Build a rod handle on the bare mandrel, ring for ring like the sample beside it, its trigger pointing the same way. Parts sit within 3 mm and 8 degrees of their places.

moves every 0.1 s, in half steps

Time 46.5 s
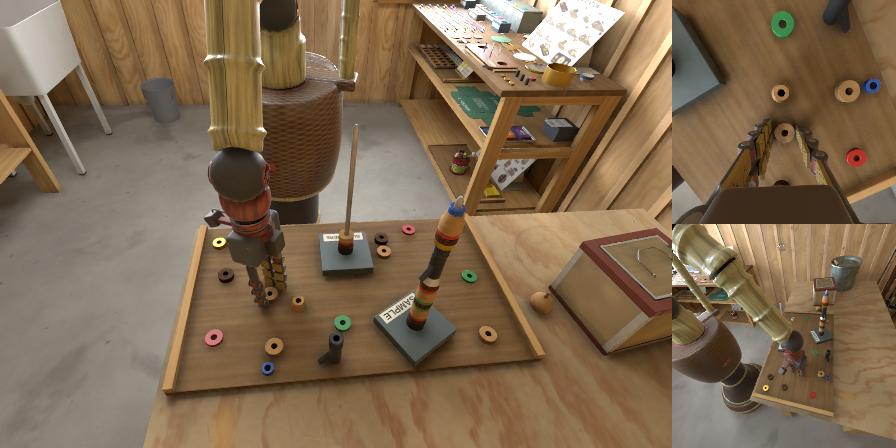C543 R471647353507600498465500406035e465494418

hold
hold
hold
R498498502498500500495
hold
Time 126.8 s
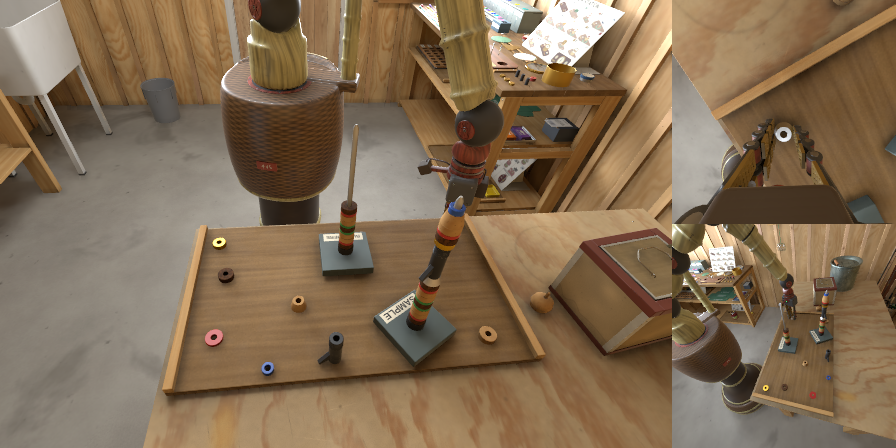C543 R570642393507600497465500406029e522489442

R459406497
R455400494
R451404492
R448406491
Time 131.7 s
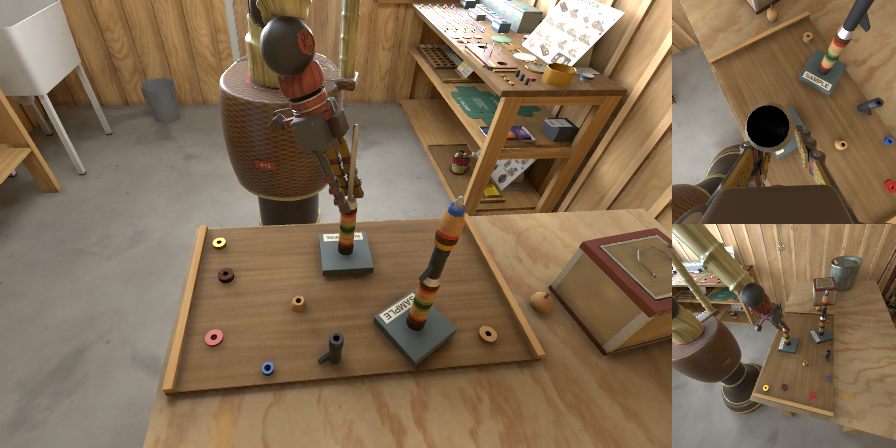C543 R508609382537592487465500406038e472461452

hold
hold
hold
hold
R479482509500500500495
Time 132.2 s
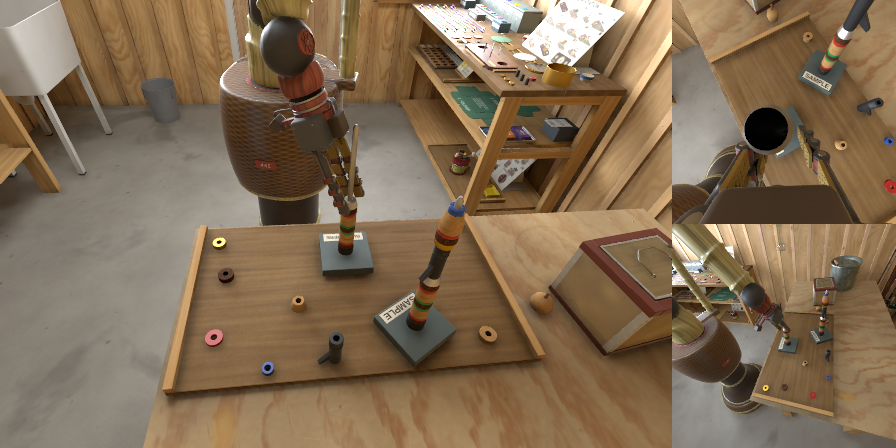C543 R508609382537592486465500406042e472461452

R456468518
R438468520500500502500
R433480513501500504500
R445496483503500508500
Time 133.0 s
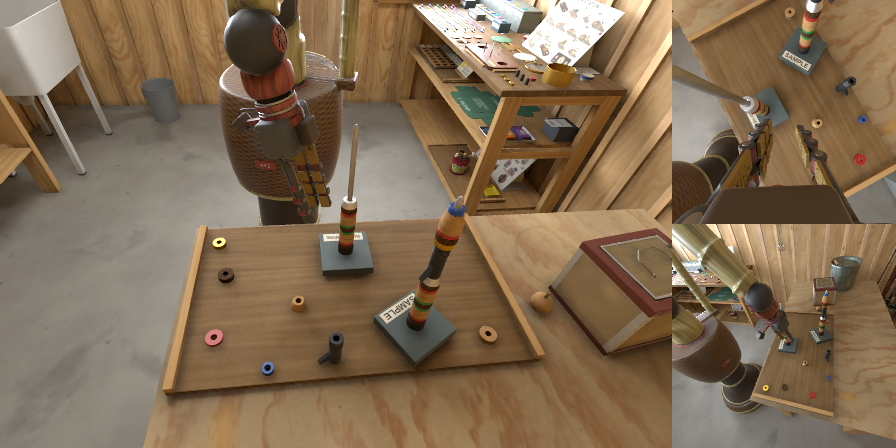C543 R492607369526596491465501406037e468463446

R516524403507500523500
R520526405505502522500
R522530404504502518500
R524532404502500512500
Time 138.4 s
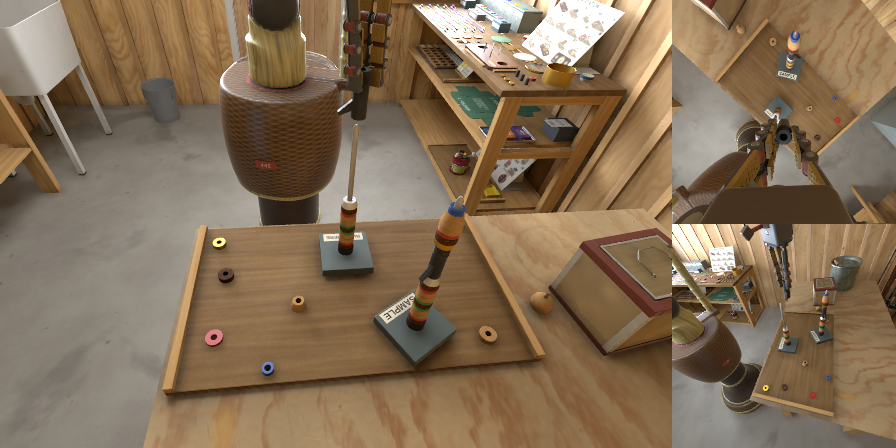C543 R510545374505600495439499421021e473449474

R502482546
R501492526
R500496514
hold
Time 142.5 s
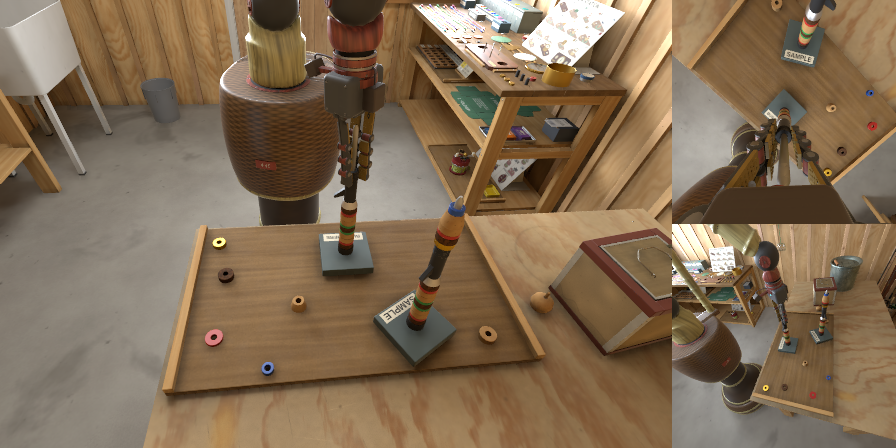C543 R510594381505600496439500421022e479457460

hold
R499496504500500500493
hold
hold
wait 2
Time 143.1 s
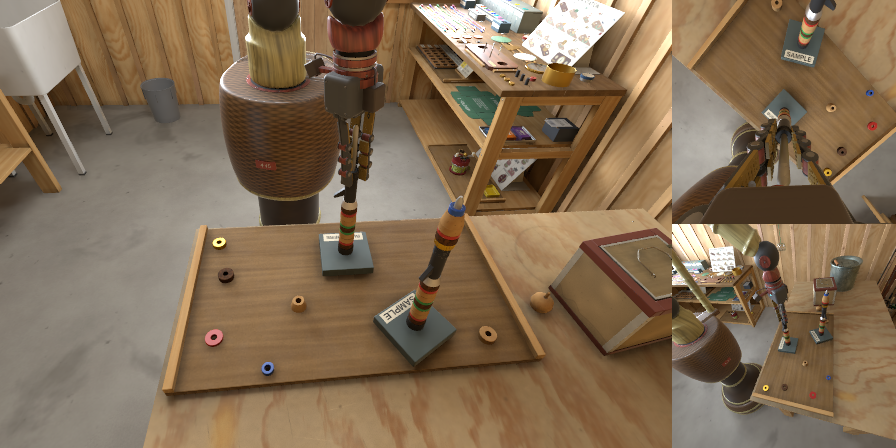C543 R510594381505600496439500421021e479457460

R499496504500500500504
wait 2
R499496504500494498500
R499496504500488498500
R499496504500486500500
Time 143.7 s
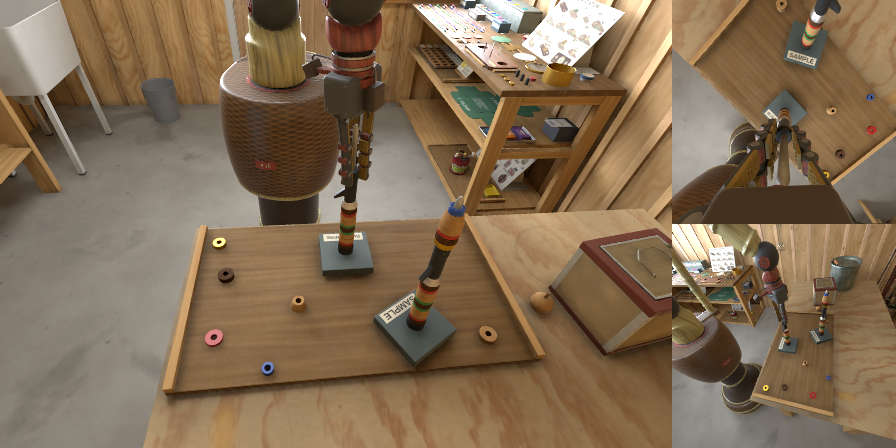C543 R510594381506600496443500418021e479457460

R499496504500486500512
hold
hold
hold
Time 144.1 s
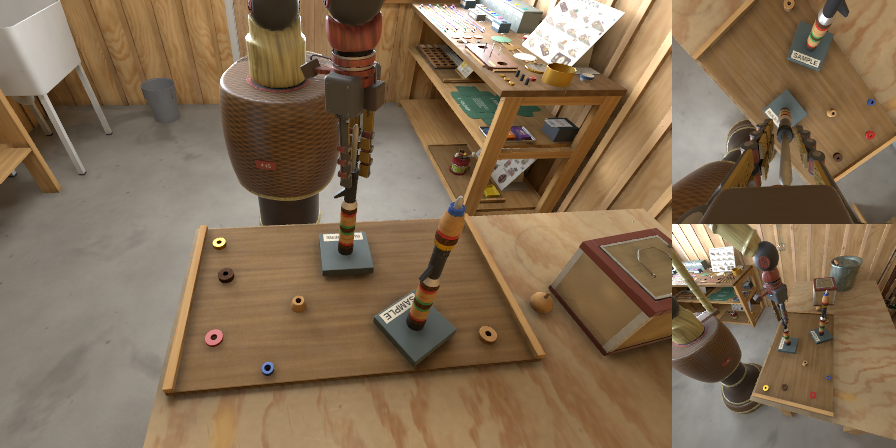C543 R510594381506600496448500415033e479457460

hold
hold
hold
R479482513500500500510
R459468528500502500500
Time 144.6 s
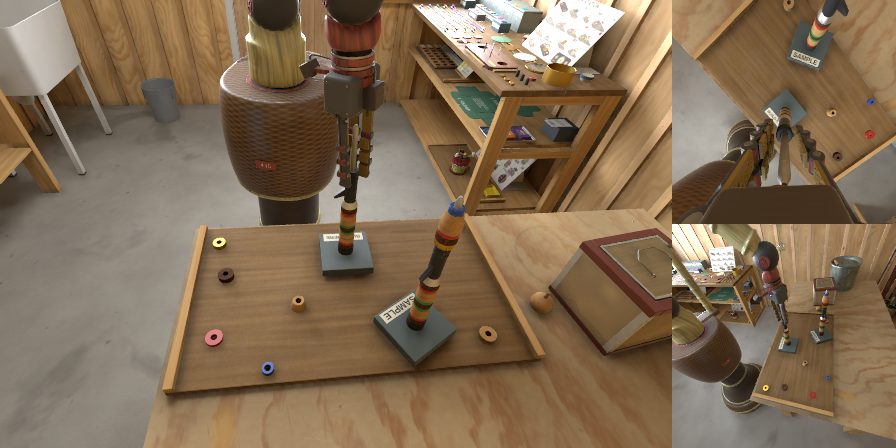C543 R509593382506600496447500415033e478456461

R439464544500514500500
R427470556500526500500
R428482554500534502500e471476544
R436490549500536502500
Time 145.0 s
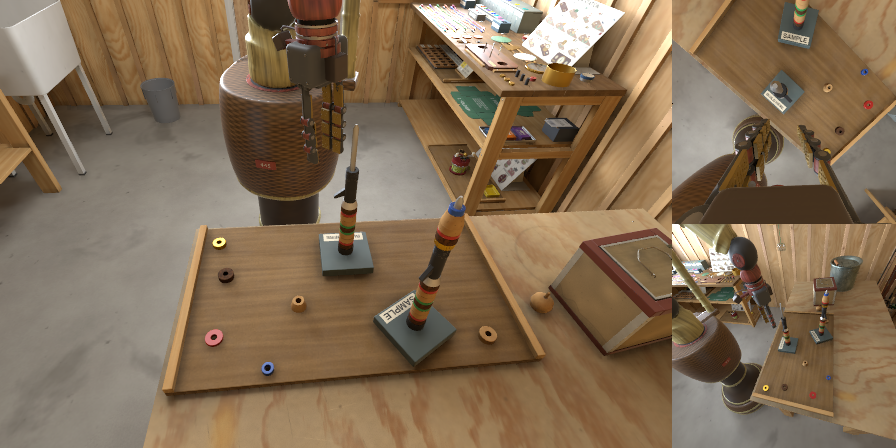C543 R494587392506600495434500425043e471450473

R441496542500536502500
R443500540502538502500
R444500536502538500500
R446502533500536500500
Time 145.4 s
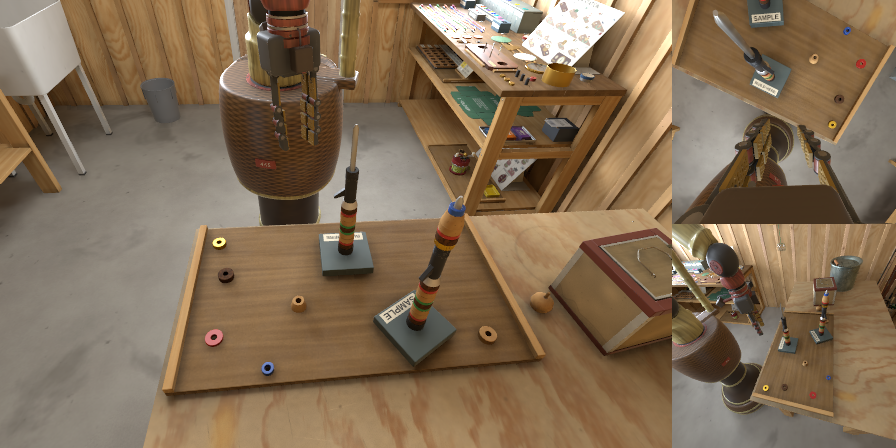C543 R482587401504600494416500446043e466448481

R445504527500536502500
R446506519500538502500
R447510511500538502500
R448514505500536502500
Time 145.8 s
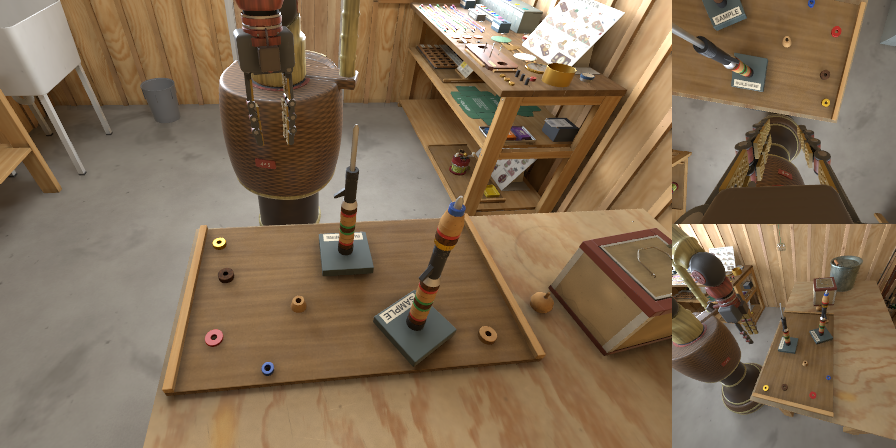C543 R471590405502600493404500472043e464447484

R452520500500536502500
R453524496500536500500
R457526492500536500500
R458526487500536502500
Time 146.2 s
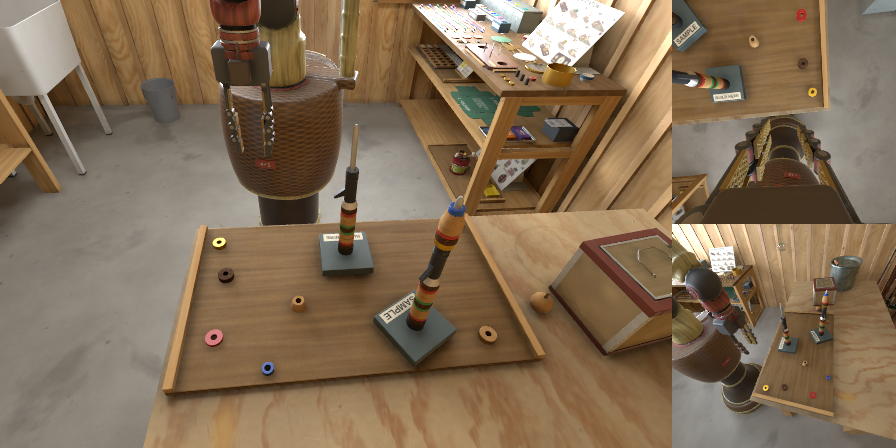C543 R461595403501600493400501499043e462449479

R462528485500536502500
R463532483500536502500
R465536482498538502500
R467536482498538500500
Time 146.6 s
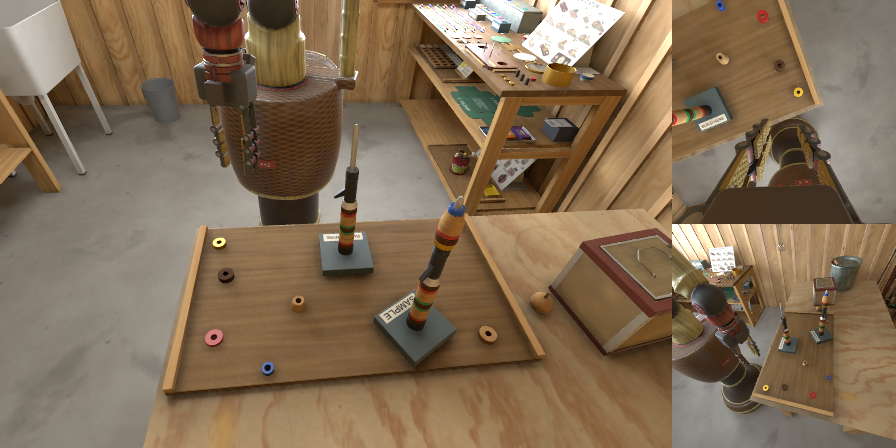C543 R453603399498600494404500527043e459452469

R469538482498536500500
R469540480500536502500
R471544480500536502500
R471548478498536500500
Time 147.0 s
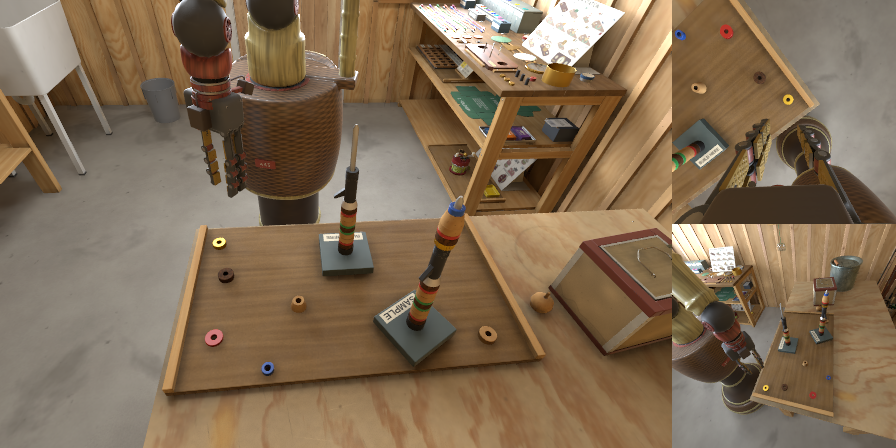C543 R446612394496600495415499552043e456458458

R471554480498536500500
R473558479498536500500
R475562479498536502500
R480566484500532502500
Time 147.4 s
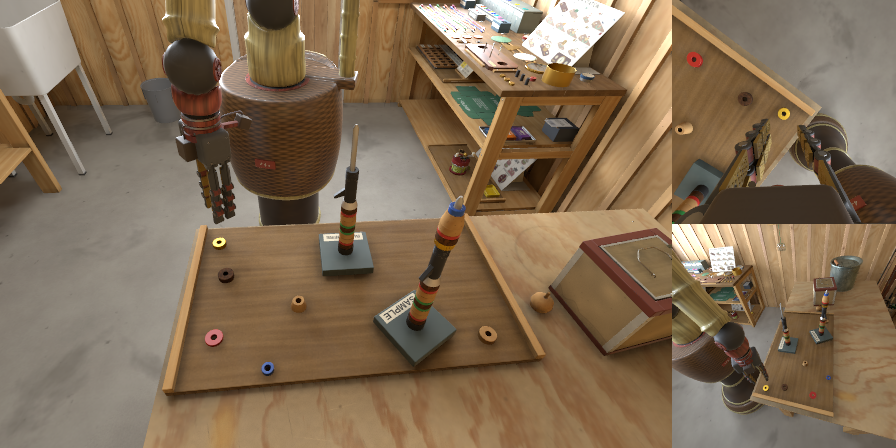C543 R441626389495600496433500574043e453467445

R487556490498524500500
R493538495498516500500
R496520501498508500500
R499510504
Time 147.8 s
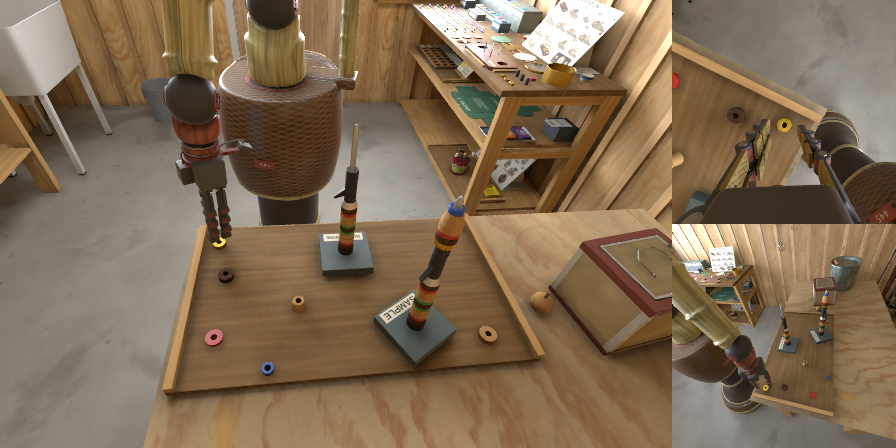C543 R439636387494600496443500582043e451473437

hold
hold
hold
R498508502500508500500e499516496
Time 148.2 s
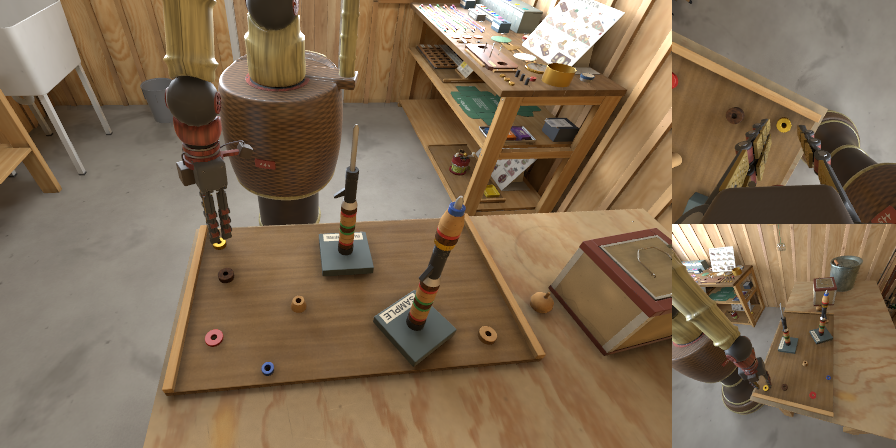C543 R439636387494600496443500582043e451474437

R499520504500514500500
R499532506500512500500
R498536502500508500500
R499534504500504500500
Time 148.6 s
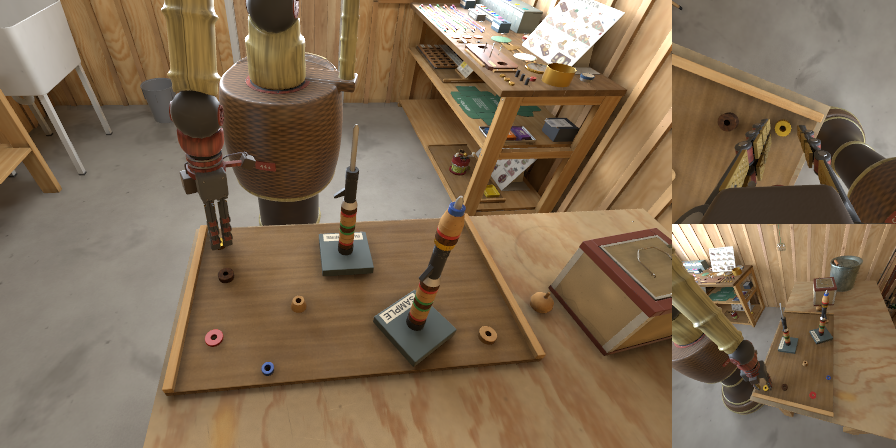C543 R439643388494600497450499587043e450479433

R498522500498502500480
R500510502
R501504504
hold
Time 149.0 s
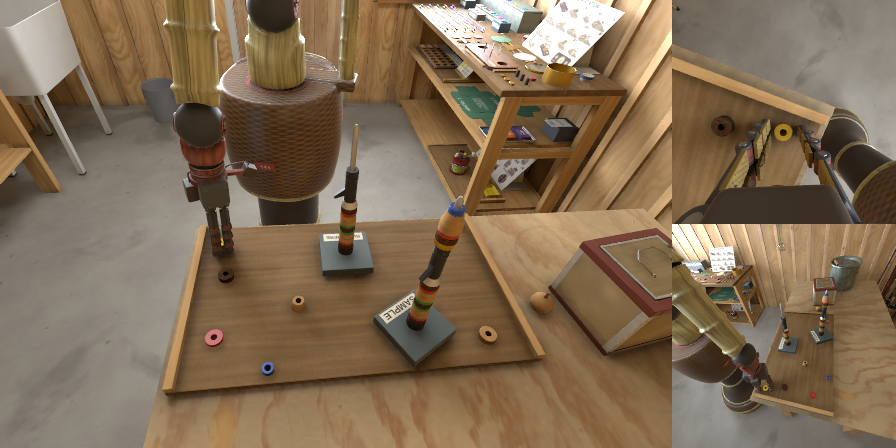C543 R439647387494600496451500587043e450482431

hold
R498500502
hold
hold
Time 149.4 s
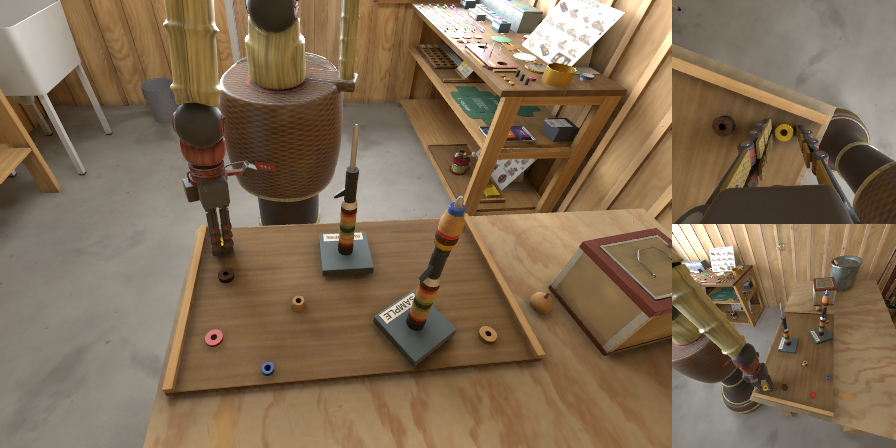C543 R439647387494600496451501587036e450482431

hold
hold
R501472504
R504444503502496500494
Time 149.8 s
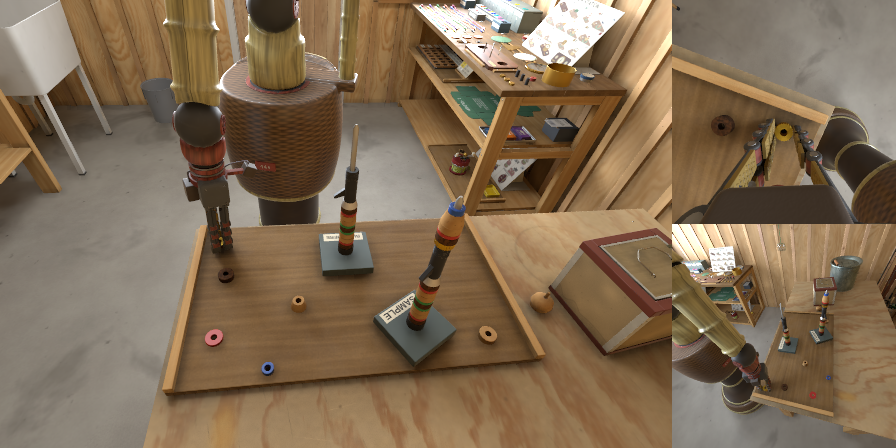C543 R439645388494600497451500587028e450480433

R514416502500488500500
R523404503500478500500
R527406503500470500500
R526418501502464500500
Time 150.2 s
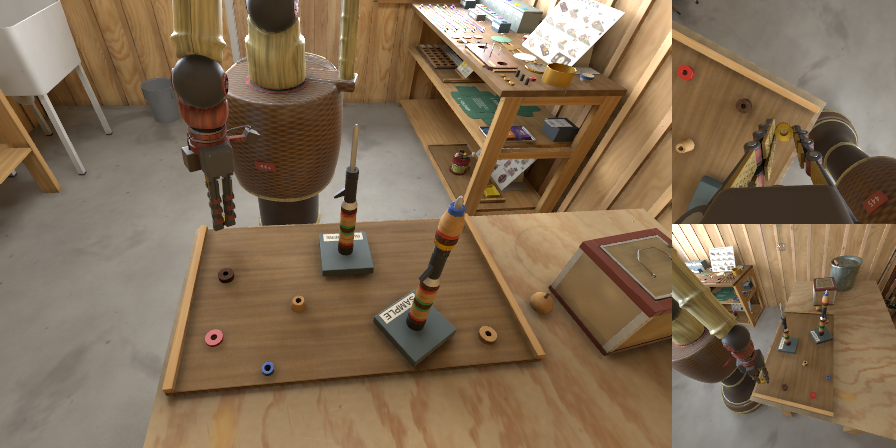C543 R443627388494600495439500579027e455468445

R526428501502462500500
R526434499500462498500
R526440501500464498500
R526444501502464498500
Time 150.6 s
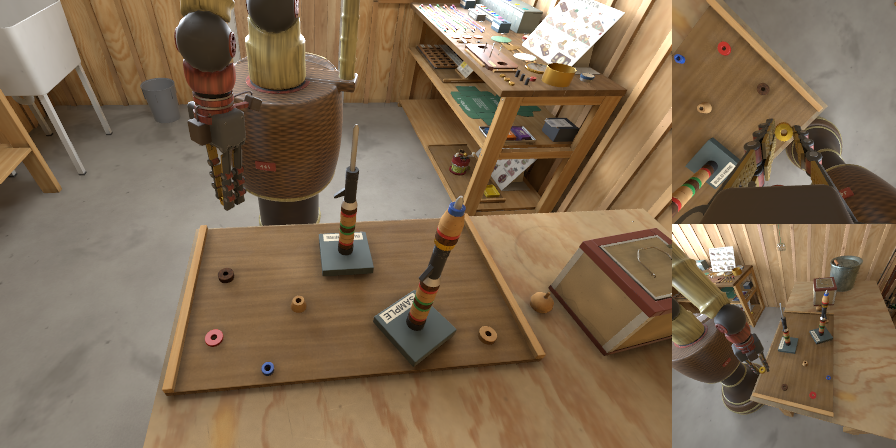C543 R450613388495600494419500559027e458461456

R528446500500462500500
R528448500500462500500
R528450500500464500500
R528452498500464498500
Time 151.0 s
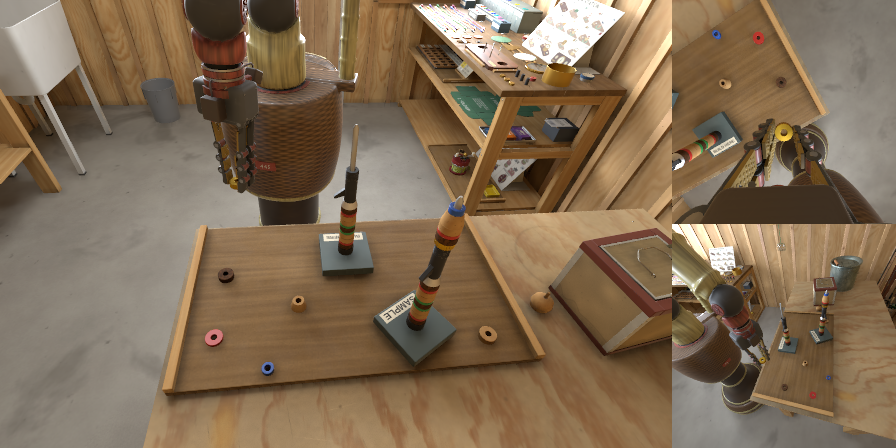C543 R456602387497600493406499534027e461456464

R528456500502462498500
R528456500502462498500
R530456498500464500500
R532458498500464500500
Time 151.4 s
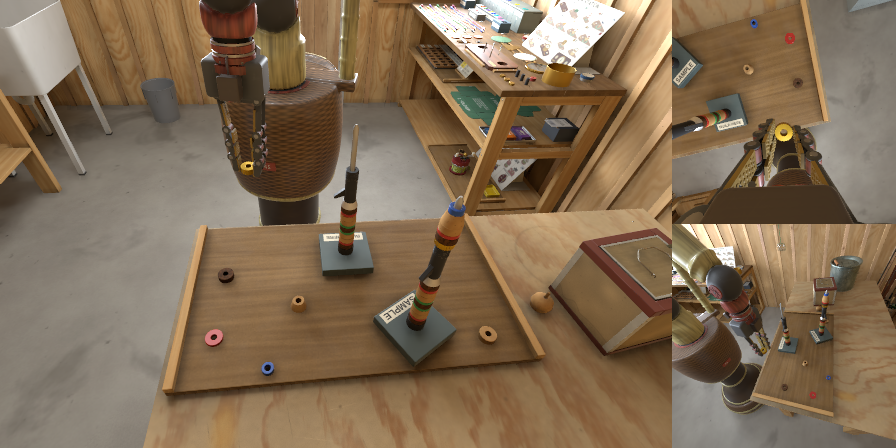C543 R463593387499600493400500506027e463453470

R532458500500462498500
R532460500500462498500
R532460500500464500500
R532462500500464500500
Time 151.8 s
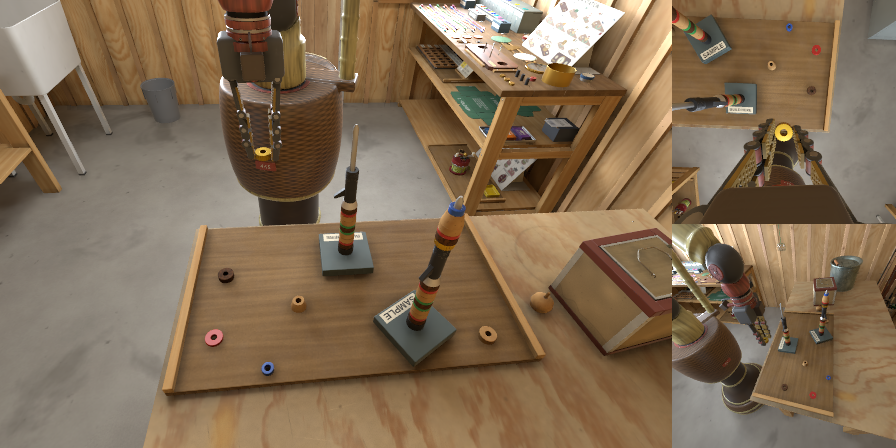C543 R470584386501600493402499478027e464451474

R536462497500464498500
R536462497500464498500
R538460497500462498500
R538462497500462500500
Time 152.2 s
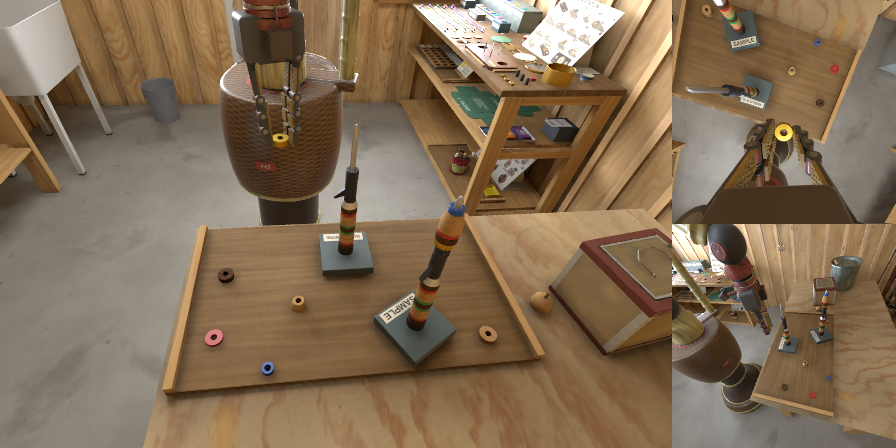C543 R479576385503600493413500452027e466450477

R540462497500464500500
R544462496500464498500
R546462496502462498500
R546460496500462500500
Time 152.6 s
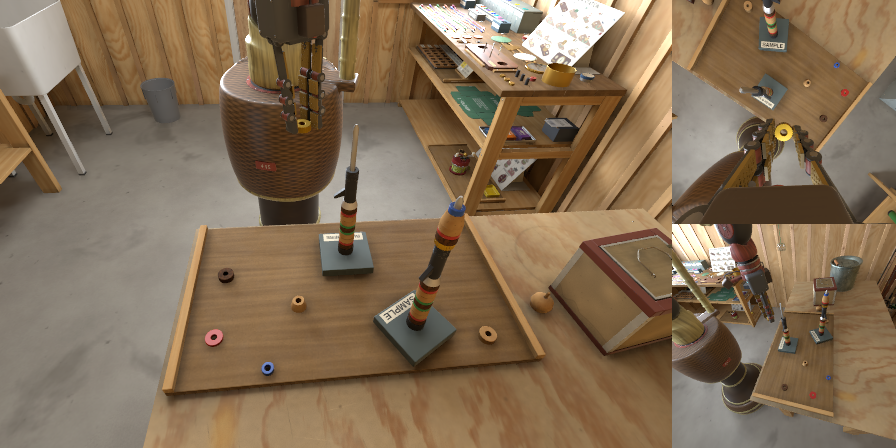C543 R489569384505600495430500429027e468450478

R550460495500464500500
R556456495500464498500
R560456494500464498500
R560458494500468498500
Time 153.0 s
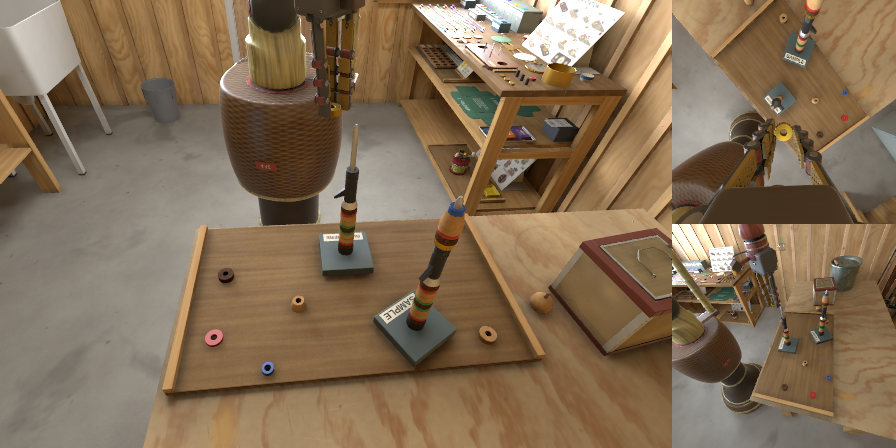C543 R501560382506600496452500412027e471450478

R550466495500476498500
R536472497500484498500
R520482499500490498500
R508490501
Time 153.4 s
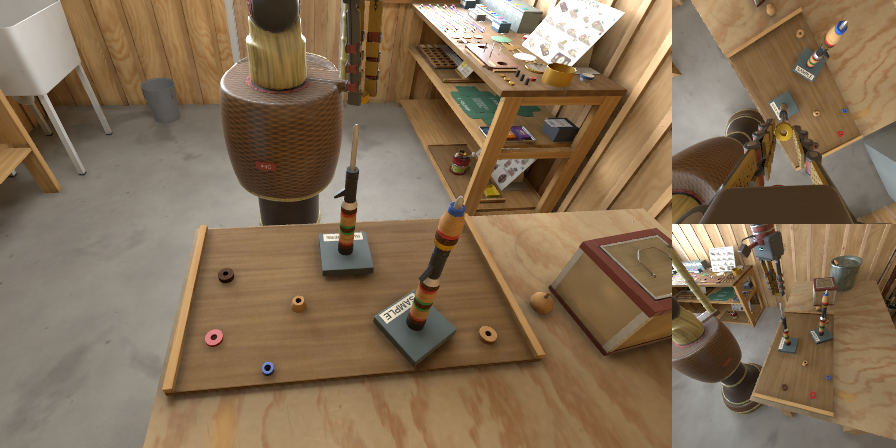C543 R510555381507600497464500407027e473450476

hold
R498496502500500500500
hold
hold
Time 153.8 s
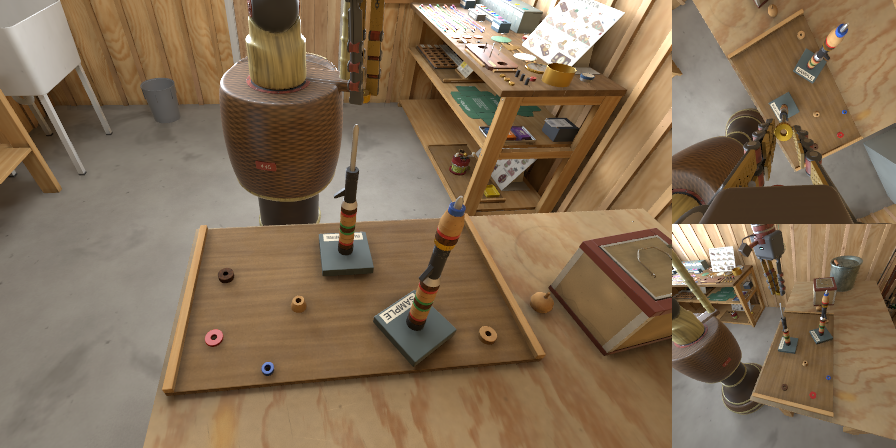C543 R510554381507600497465500406027e473450476

R495518505
R491538507
R493542505
R496532503
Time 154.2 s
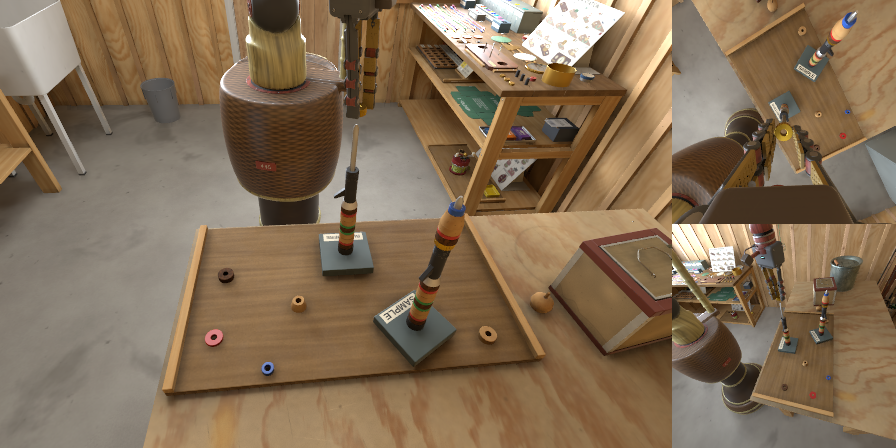C543 R509561381507600497465500406027e473451474

R497526504
R499520504
R499516504
R498518502
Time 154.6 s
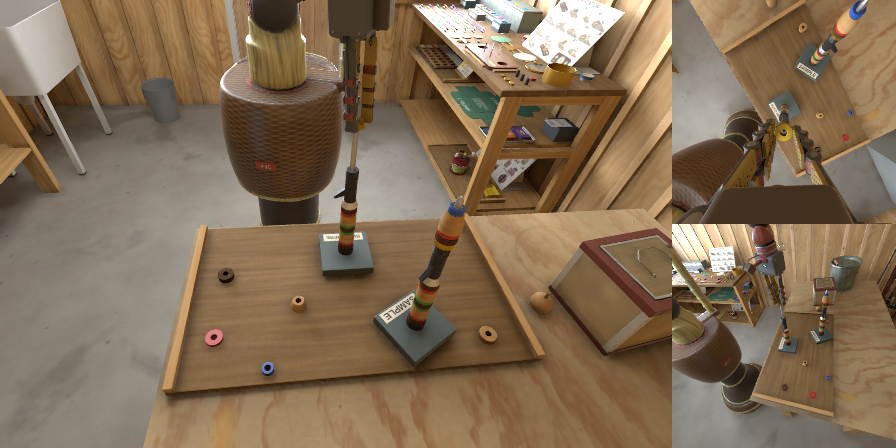C543 R509567381507600497465500406027e474452473

R498524502
R496532503
R496550503
R496566503
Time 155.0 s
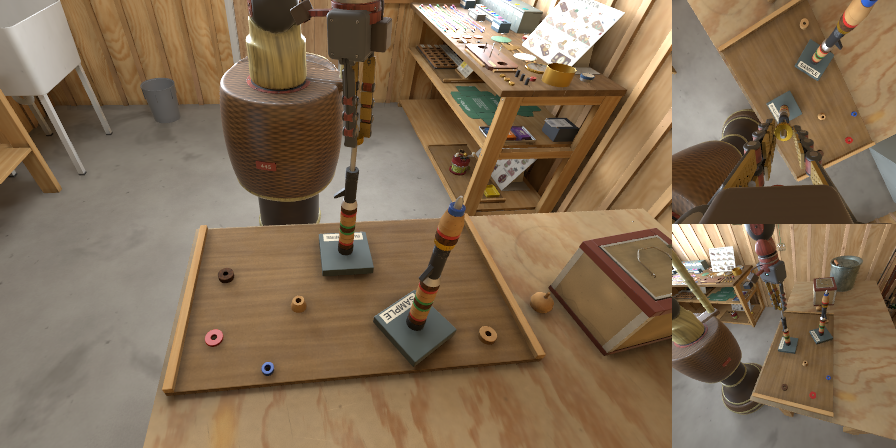C543 R509575381507600497465500406027e475453469

R496562503
R496546503
R497530504
R496518503498500500511
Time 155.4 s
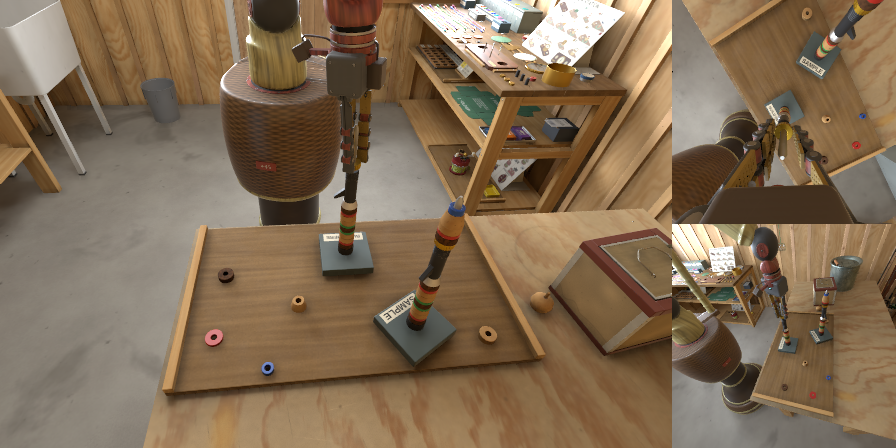C543 R509586381507600498465500406027e477456464

R496508503
hold
hold
hold
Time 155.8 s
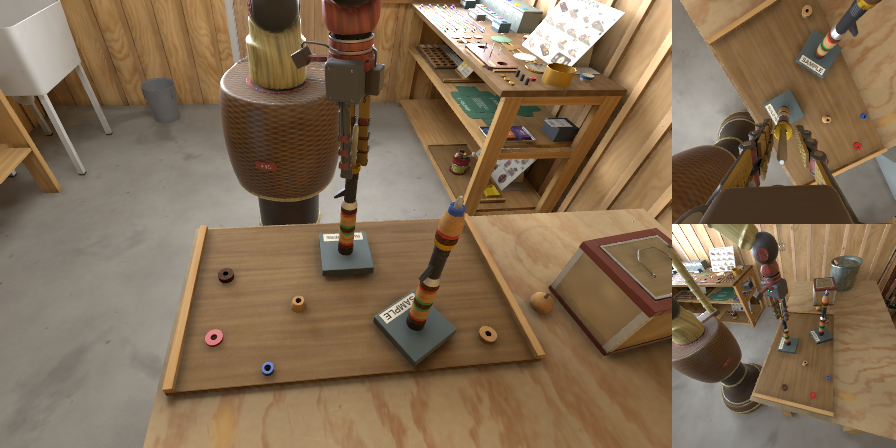C543 R509588381507600497465500406039e477457463

hold
hold
hold
R479482513500500500507
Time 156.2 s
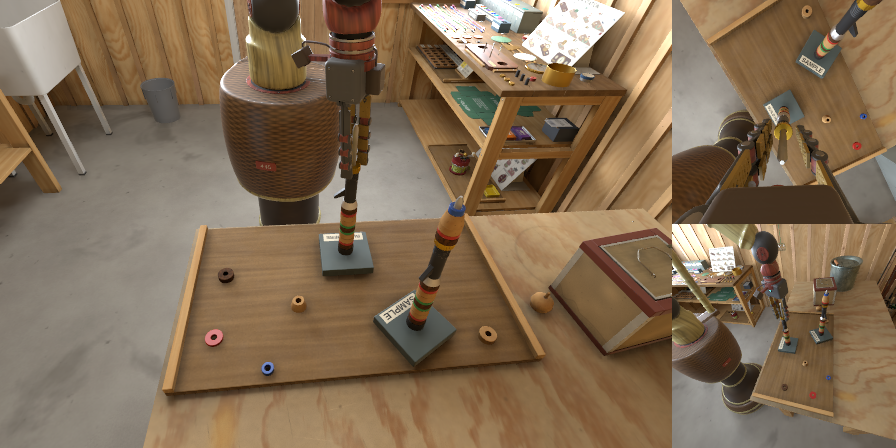C543 R509588381507600497465500406039e477457463

R455474524
R430482535
R414500537
R408524520
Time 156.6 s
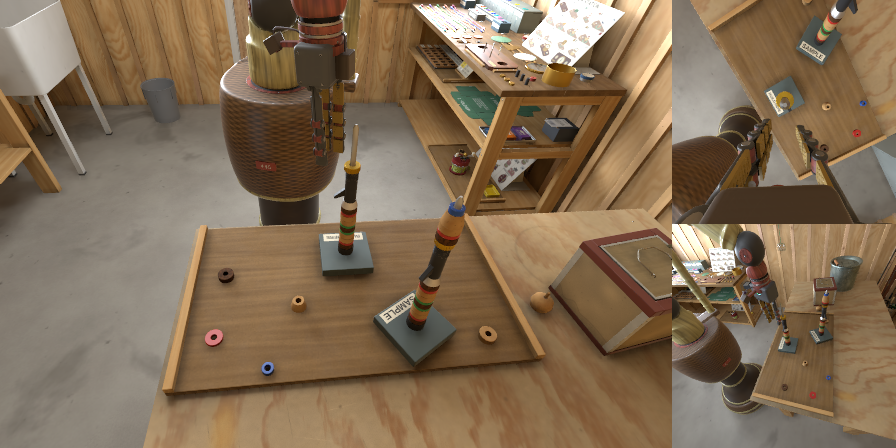C543 R496585387507600497465499406040e471453471

R409544498
R415558479
R421562466e481526430
R427568463e479534420
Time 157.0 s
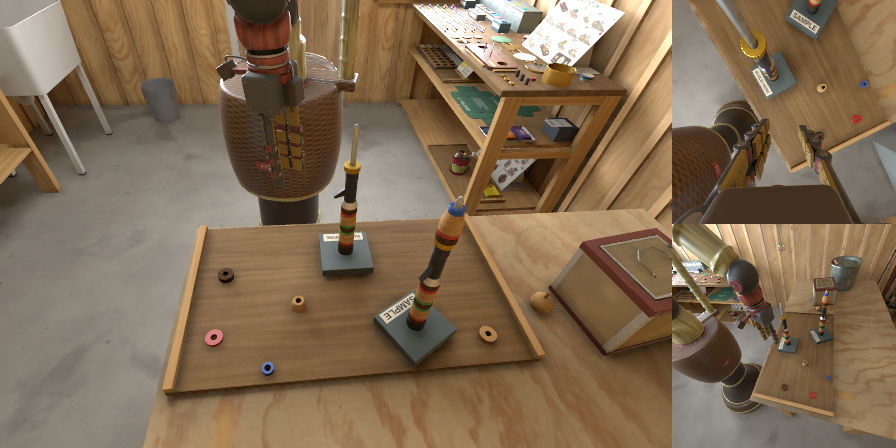C543 R477597384507600498465500406046e466457462

R430570461e477540420
R433572462e475548421
R437574462e473552421
R439576462e472558421
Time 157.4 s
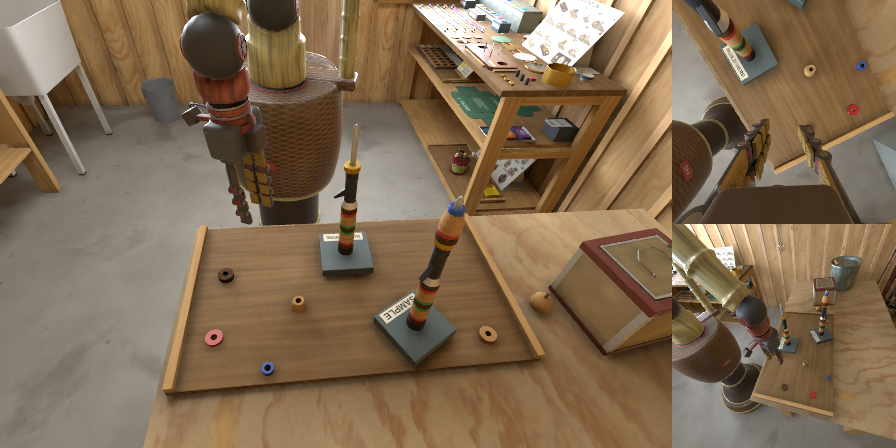C543 R462613375507600498465501406046e460466446

R440578461e470562423
R445578463e468564427
R449574466e471562435
R463556477e477552451
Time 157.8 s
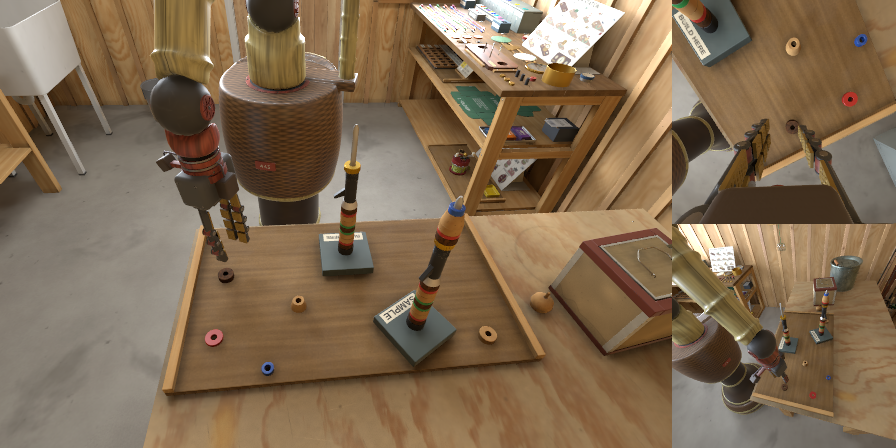C543 R450630367507600498465501406046e453478432

R476536487e485538466
R489518493e493522479
R496510499e496516484
Re496512488
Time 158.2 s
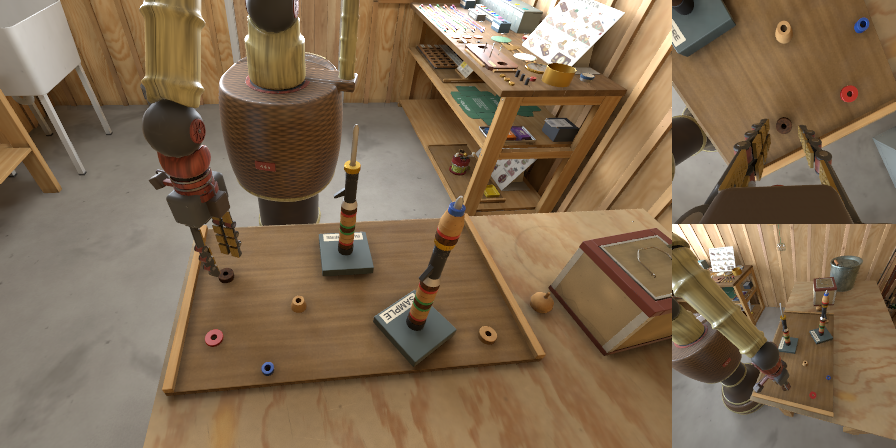C543 R447636364507600497465500406046e451482428

hold
hold
hold
R497512504
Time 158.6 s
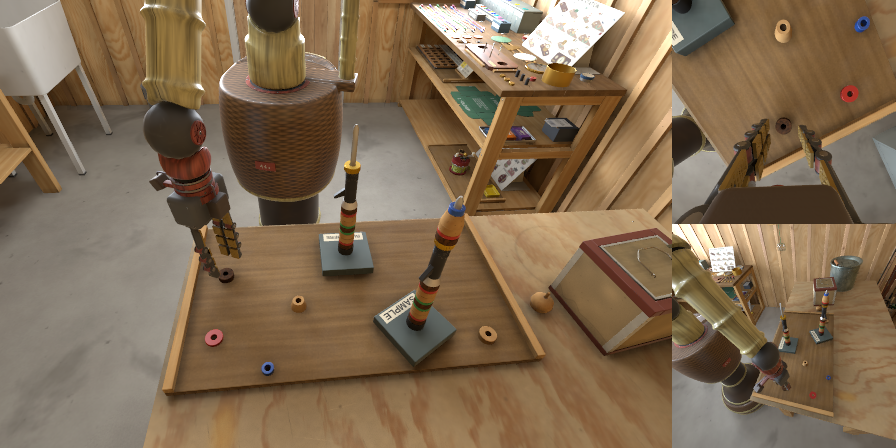C543 R447637364506600497465500406046e451482428

R497528504
R499538504
R498534502
R499526504
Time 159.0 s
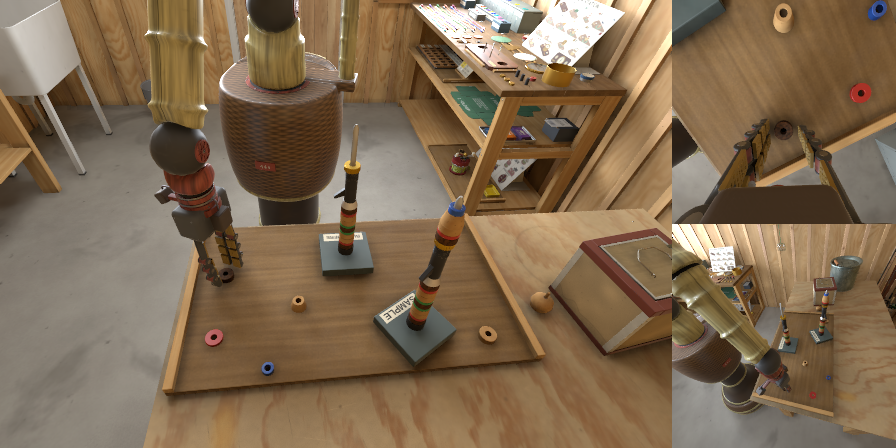C543 R447645364506600497465500406046e451487424

R499516504500500500481
R499508504
R498502502
hold
